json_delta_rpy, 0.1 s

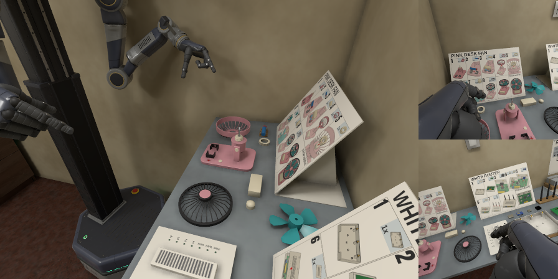R 391 -270 304, 19 70 -68, 95 -31 -5, 72, tips 15 -12 123, 15 106 124, 6 44 75, -10 40 66, -21 39 60. L 431 221 275, 33 -52 -79, -93 -31 -18, 72, tips 15 12 123, 15 -106 124, 6 -44 74, -10 -40 67, -21 -39 60. Base. Camera 845 -468 490, -41 74 -54, 88 46 -3

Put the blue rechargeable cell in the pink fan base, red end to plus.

{"left": {"position": {"x": 10.4, "y": -12.6, "z": -11.2}, "rotation": {"roll": -0.4, "pitch": 2.0, "yaw": -0.7}}}
